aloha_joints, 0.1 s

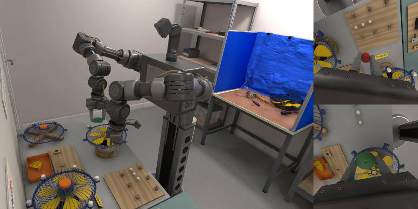R joints 111 16 -110 116 -69 12 106, 454 -113 174, 0 0 -100, -99 13 0, 56. L joints 111 25 -115 104 -70 15 129, 520 192 176, 0 0 -100, 63 77 0, 25. Torso joints 779. Base. Camera 927 823 768, -63 -65 -42, -75 66 11
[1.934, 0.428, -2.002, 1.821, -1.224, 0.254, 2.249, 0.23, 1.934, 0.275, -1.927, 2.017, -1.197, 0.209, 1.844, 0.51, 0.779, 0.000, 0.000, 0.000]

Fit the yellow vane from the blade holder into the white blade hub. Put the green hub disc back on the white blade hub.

[1.934, 0.427, -2.001, 1.820, -1.224, 0.255, 2.249, 0.00, 1.911, 0.135, -1.886, 1.932, -1.202, 0.222, 1.910, 0.42, 0.779, 0.000, 0.000, 0.000]
